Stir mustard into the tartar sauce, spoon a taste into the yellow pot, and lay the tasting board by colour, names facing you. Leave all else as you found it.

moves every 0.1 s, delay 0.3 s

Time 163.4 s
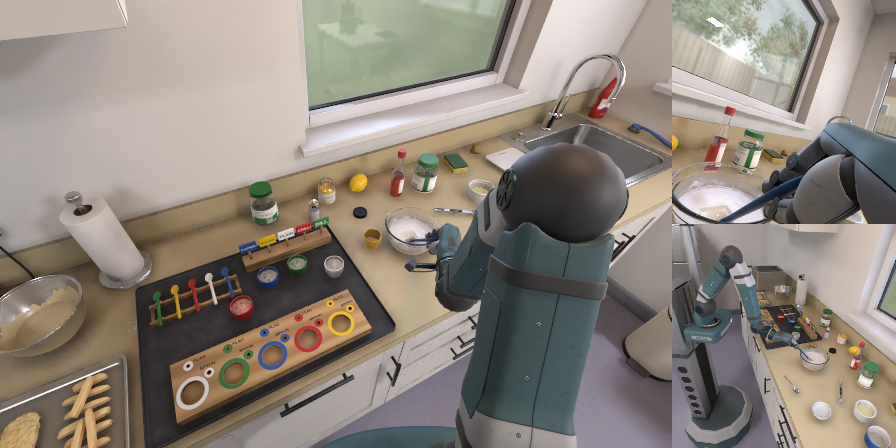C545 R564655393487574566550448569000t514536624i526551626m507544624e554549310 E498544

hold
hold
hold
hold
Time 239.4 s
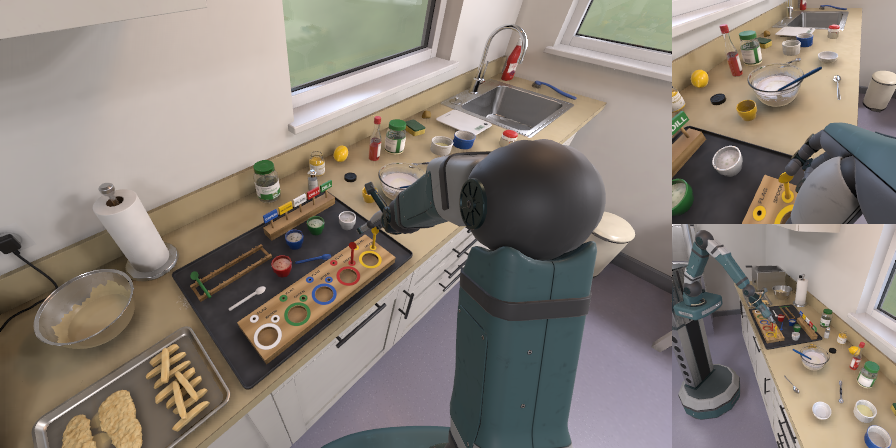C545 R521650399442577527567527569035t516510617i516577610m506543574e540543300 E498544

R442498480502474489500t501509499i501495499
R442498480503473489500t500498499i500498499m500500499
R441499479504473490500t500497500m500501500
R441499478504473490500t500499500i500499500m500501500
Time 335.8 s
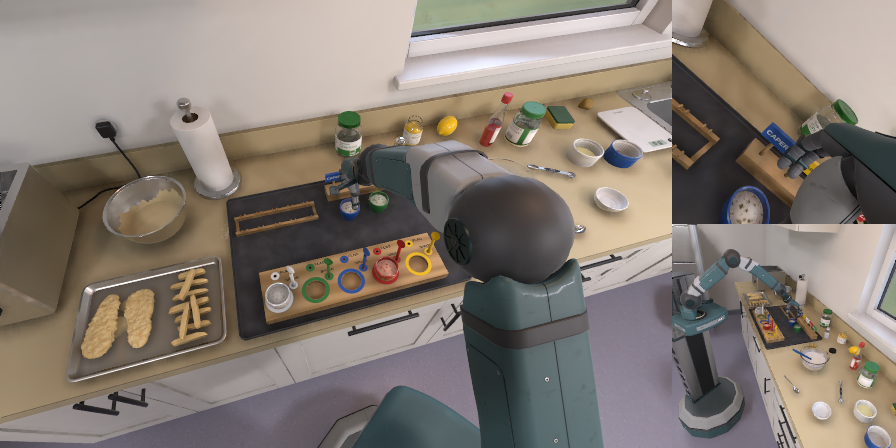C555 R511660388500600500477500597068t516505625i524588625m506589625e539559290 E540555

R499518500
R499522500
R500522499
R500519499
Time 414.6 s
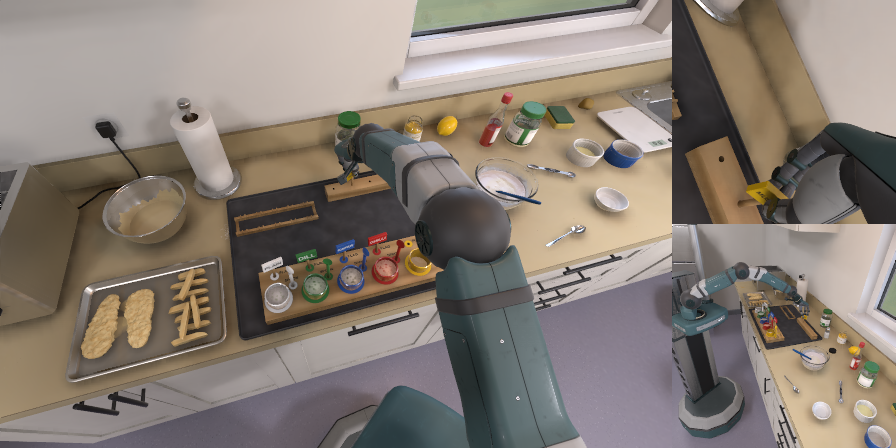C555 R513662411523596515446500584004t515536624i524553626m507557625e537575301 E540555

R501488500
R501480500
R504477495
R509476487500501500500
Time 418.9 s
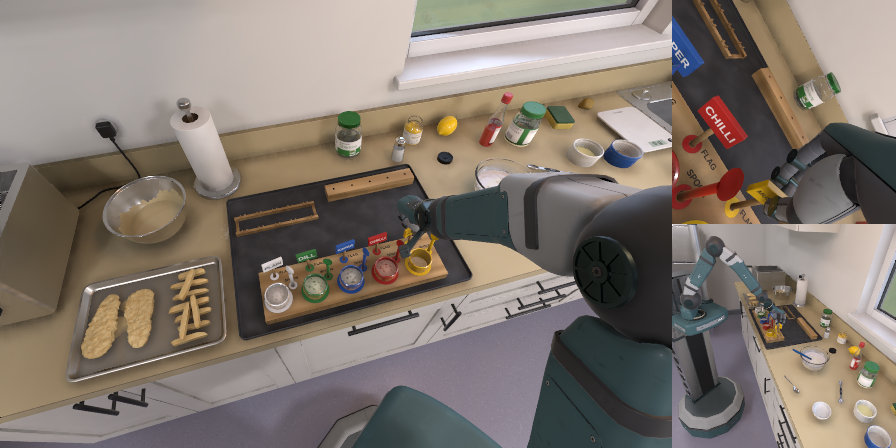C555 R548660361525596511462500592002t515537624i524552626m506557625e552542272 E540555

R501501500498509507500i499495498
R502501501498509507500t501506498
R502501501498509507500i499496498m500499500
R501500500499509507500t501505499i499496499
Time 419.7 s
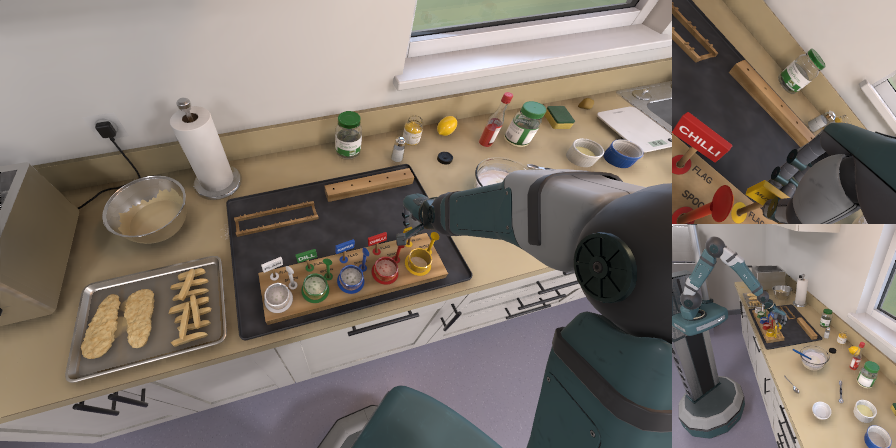C555 R548660361511599502483499599004t515536624i524553626m506557625e553543273 E540555

Rt502505499m500499500
R500500500500500500500
Rt501504499i499497499
Rt500501500i500499500m500499500
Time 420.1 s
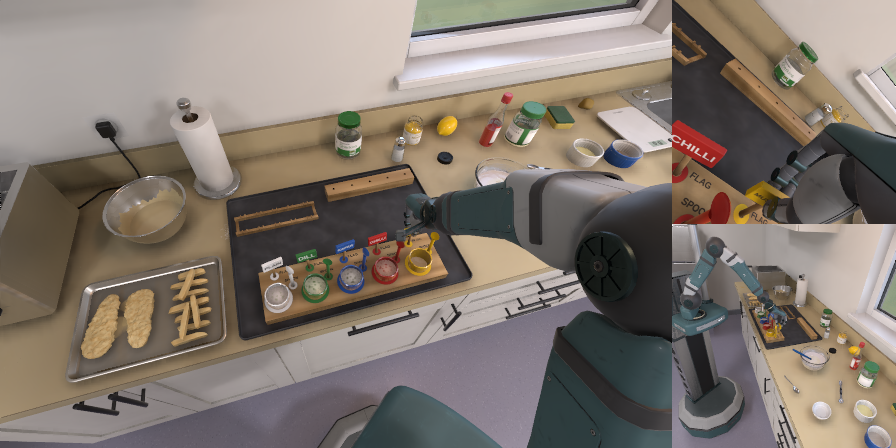C555 R549661361507600501489500599004t514536625i524552626m506557625e553543273 E540555

Rt500499500i500501500m500501500
Rt500497500i500504500m500503500
Rt500495500i500505500m500506500
Rt500486499i500519499m500514500
Rt500490500i499514499m500510500
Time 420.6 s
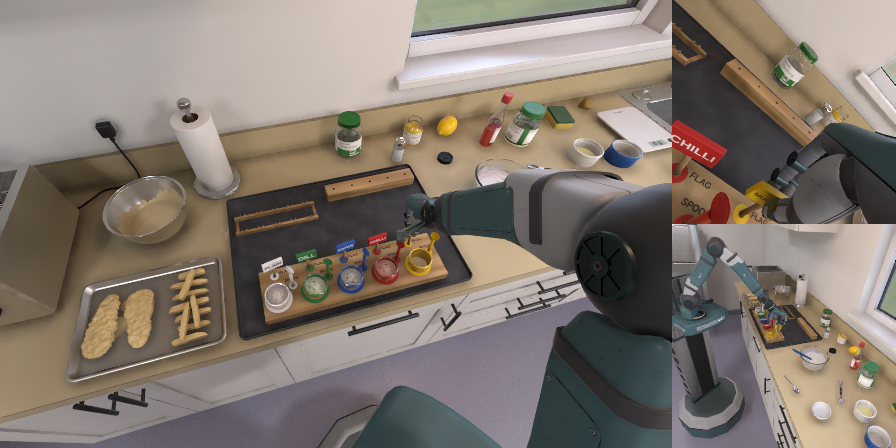C555 R549661361507600501489500599005t515535625i525553626m506557626e553543273 E540555

Ri499511499
Rt501499500
hold
hold
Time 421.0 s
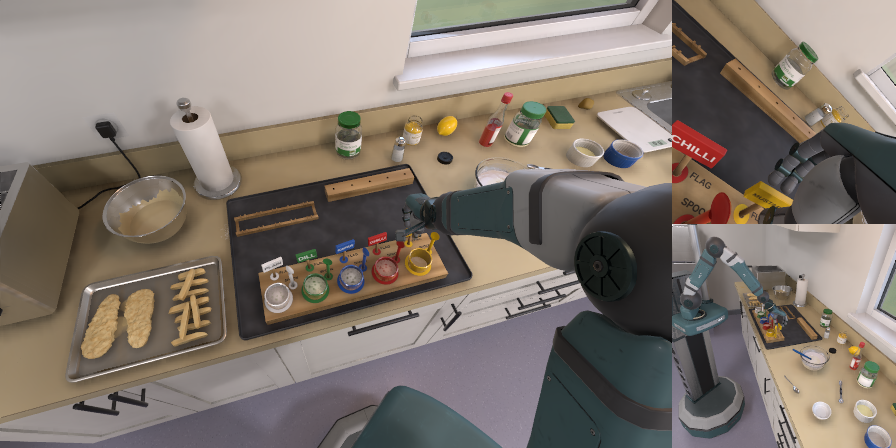C555 R549661361507600501489500599028t514525625i524567626m507569626e553543273 E540555

hold
R500499500
R500496500
R500490500
R500478499
R500467499
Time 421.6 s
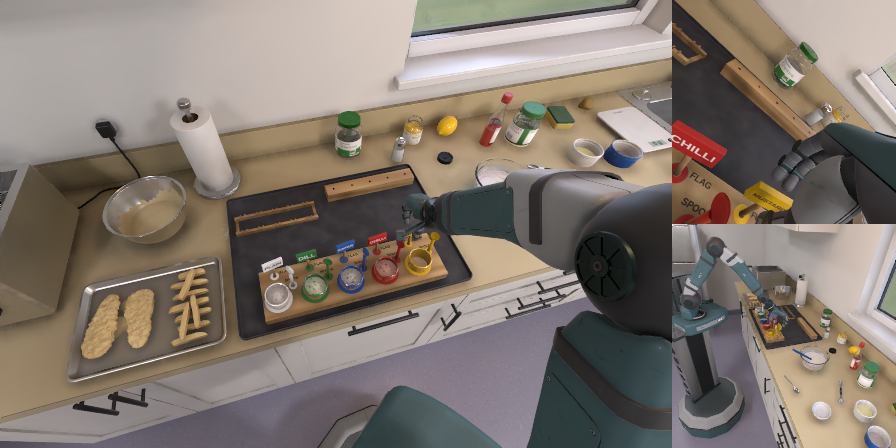C555 R549661361507600501489500599032t515523625i524570625m507570626e553543273 E540555

R500457499
R500455499500501501500
R500469499
hold
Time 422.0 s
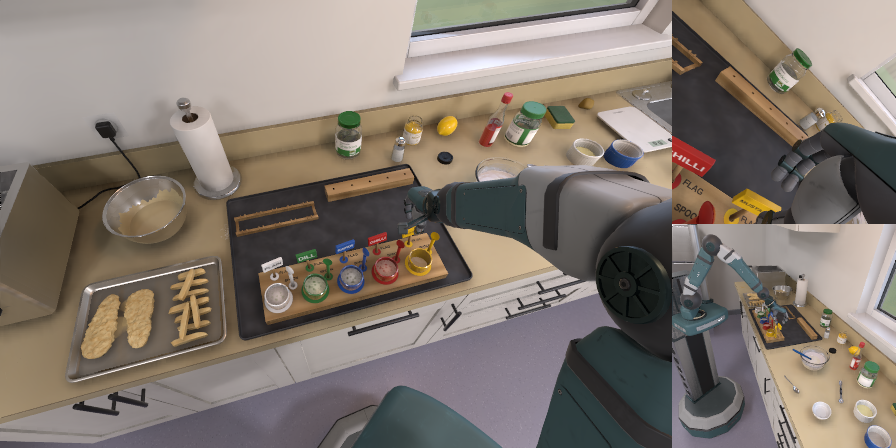C555 R548652361507600501489500599032t515523625i524570625m507570626e553540267 E540555

hold
hold
R501483493500502501500t500496500i500504500m500504500
R502468486500504503500
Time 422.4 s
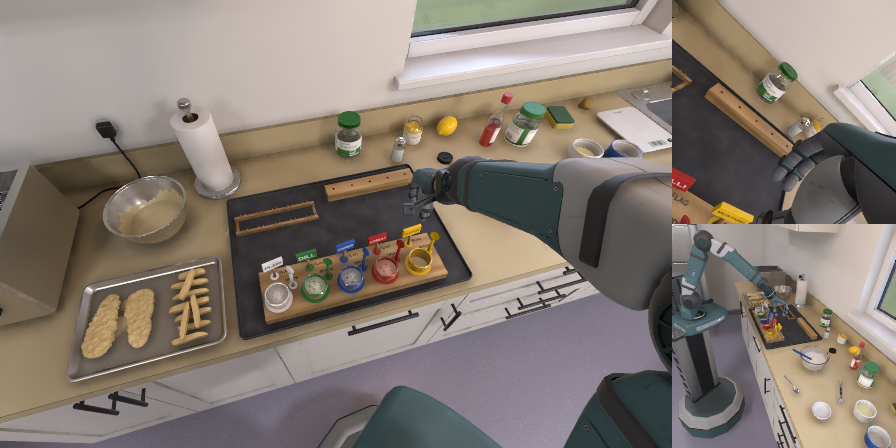C555 R548640361506600501490499599032t515523625i524570625m507570626e553536260 E540555

R502468480500506504500
R502481478499507505500
R501493486
R501498495
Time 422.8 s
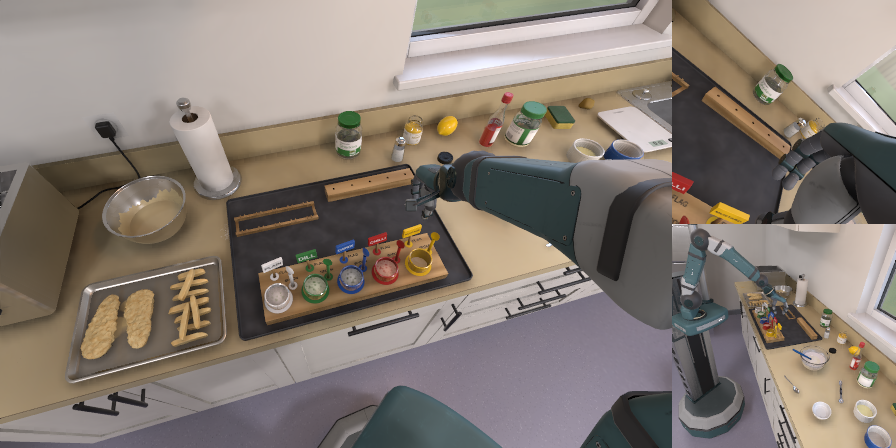C555 R549634358504600501492499600037t515521625i524573625m507573626e554534254 E540555

hold
hold
hold
hold
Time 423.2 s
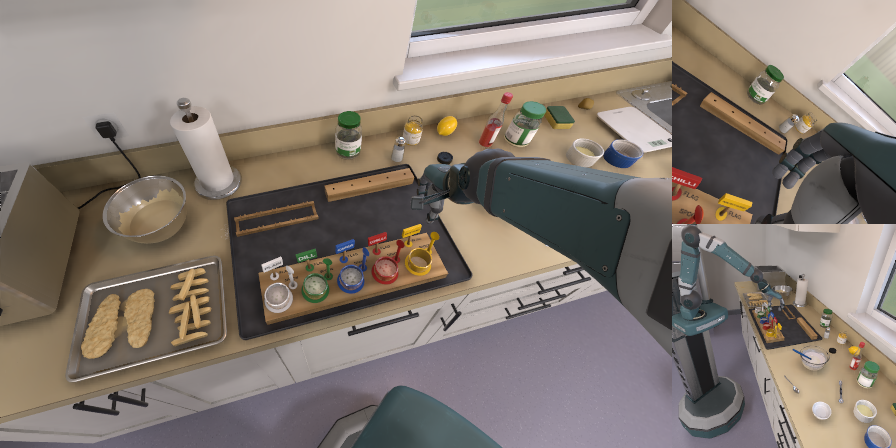C555 R549629352500600500499500600039t515520625i524574625m507574626e554532247 E540555

hold
hold
hold
hold
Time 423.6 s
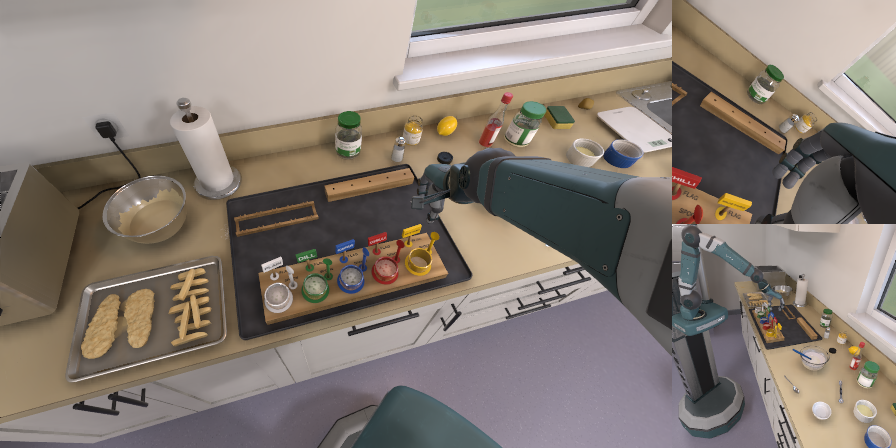C555 R549629352500600500499500600039t515520625i524574625m507574626e554532247 E540555

hold
hold
hold
hold
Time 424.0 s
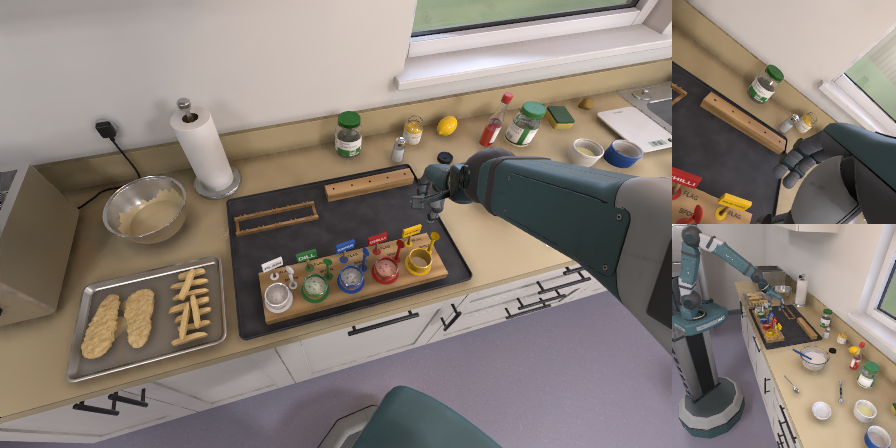C555 R549629352500600500499500600039t515520625i524574625m507574626e554532247 E540555

done
